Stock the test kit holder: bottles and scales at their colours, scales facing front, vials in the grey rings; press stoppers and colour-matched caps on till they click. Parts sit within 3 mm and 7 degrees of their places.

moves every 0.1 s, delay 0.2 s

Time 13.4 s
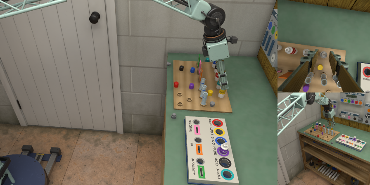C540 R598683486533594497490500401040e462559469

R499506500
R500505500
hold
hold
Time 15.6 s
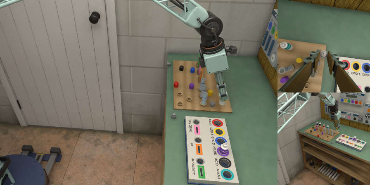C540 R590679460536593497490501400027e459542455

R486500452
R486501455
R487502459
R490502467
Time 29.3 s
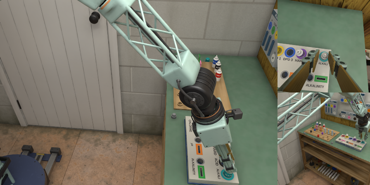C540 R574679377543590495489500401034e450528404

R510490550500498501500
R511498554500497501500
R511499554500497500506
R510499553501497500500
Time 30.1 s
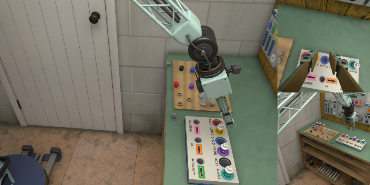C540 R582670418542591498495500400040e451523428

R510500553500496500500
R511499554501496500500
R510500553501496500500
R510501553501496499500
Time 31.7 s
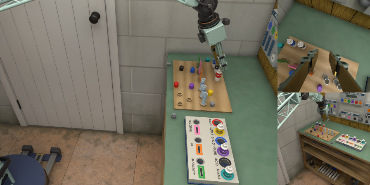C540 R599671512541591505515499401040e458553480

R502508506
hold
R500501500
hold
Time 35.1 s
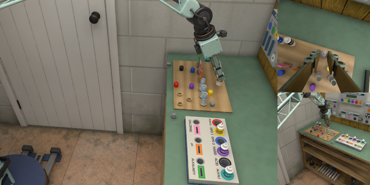C540 R595679495544590503504501400027e457545472

R487500447499514502500
R487500448498513502500
R487501447498512501500
R487501448499511501500
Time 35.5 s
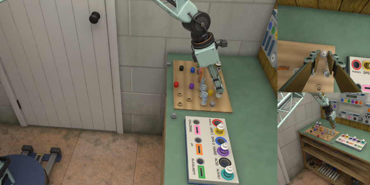C540 R589679472543590495484502401027e456536463

R488501450499510501500
R489503457499508501500
R491503466499505501500
R494503478
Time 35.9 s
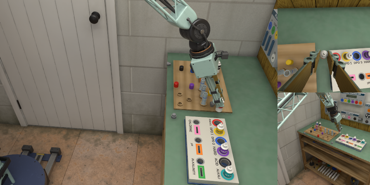C540 R583679449541590488469501405027e455531452

R497503487
R499503494
hold
hold
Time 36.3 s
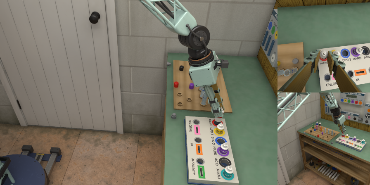C540 R581681438540590486465501406027e455530447

hold
hold
R501501500
R501503500
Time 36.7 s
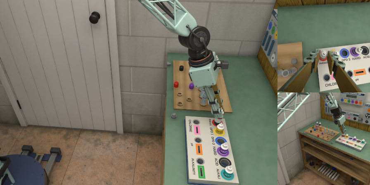C540 R580681438540590485465500406027e455530447

R500506500
R500507500
R500509500
R500510500
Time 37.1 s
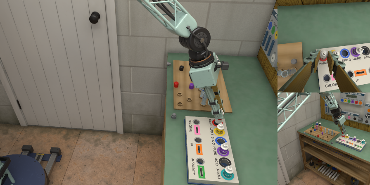C540 R581682438540591485465500406027e455531447

R500511500
R499511500
R499509500
R500506500
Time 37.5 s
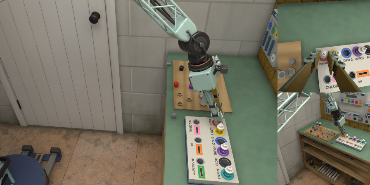C540 R581687438540591485465500406027e457534447

hold
hold
hold
R500500500500500500510
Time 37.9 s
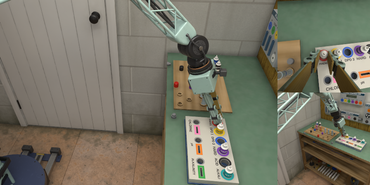C540 R581689438540590485465500406027e457536447

R500501500500500500507
hold
hold
R500499500
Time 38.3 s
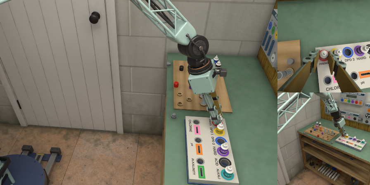C540 R581690438540590485465500406036e457536447

R500494500
R500487501
R501475505
R502466510
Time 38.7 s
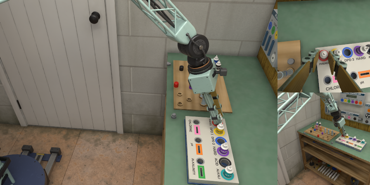C540 R581688438540590485465500406034e457536447

R505464521500498500500
R509468532499495500500
R511478543499491499500
R512485549499487498506
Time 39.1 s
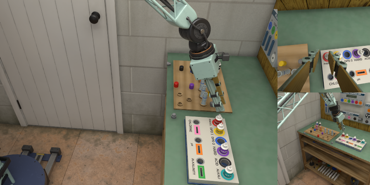C540 R582674445541590486467501406034e454528449

R513492550500484498500
R513496550500483497500
R513500547501482496500
R512501546501482496500
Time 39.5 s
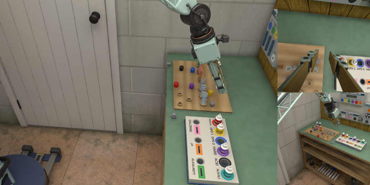C540 R587668466545589493487499401040e452526458

R511501543501482496500
R511501543502481497500
R511500543503481497500
R511500544503482496500
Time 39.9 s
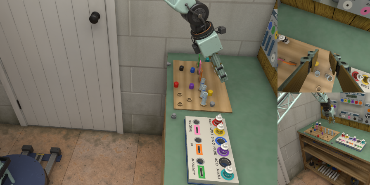C540 R592668486549587505513498401040e453530465

R511501546502482496500
R512501547503482496500
R513502549503482497500
R513503551503482497500
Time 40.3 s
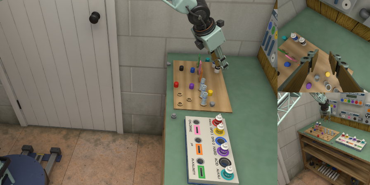C540 R597668506549585519539499408040e455536469

R513506551503485497500
R513510547503488497500
R510514536503493498500
R507517524503497498500
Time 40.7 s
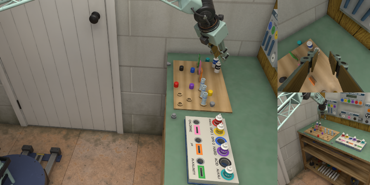C540 R602669527545584532559499420040e458550475

R504513512
R502509504
hold
R501501499
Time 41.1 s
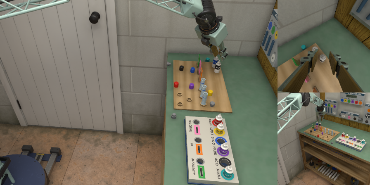C540 R605675537544583535563499423040e460563480

hold
hold
R500501500
hold
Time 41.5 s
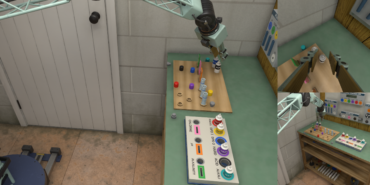C540 R605676537545582536563500422040e460564479

R500503500
R500506500
R500513500
R500520500
R500522500
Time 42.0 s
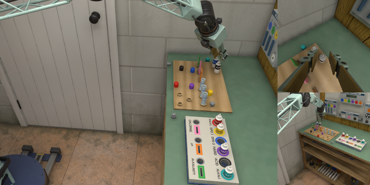C540 R605677537545582536563500423040e461565480

R500520500
R500514500
R500510500
R500507500
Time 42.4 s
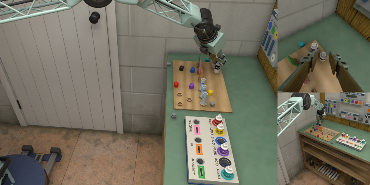C540 R605686537544582536563500423040e462571480

R500504500
R499502500
R499501500500500500484
hold
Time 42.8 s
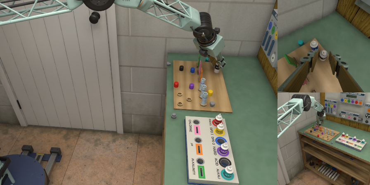C540 R605689537545582536563500423040e462573480

hold
hold
R501499500
R501494500
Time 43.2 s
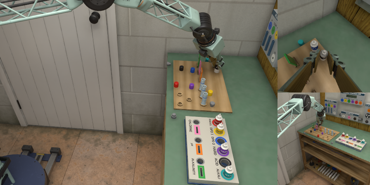C540 R604689537545582536563500423027e462573480

R500486499
R499473497
R498464492
R496460482500501501500
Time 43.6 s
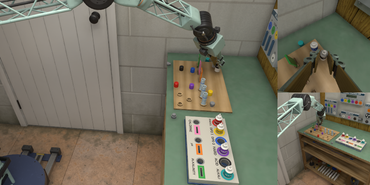C540 R605687537545582536563500422027e462571480

R494462472500503501500
R492469461500508502500
R491478455499512502500
R491487452499516502500
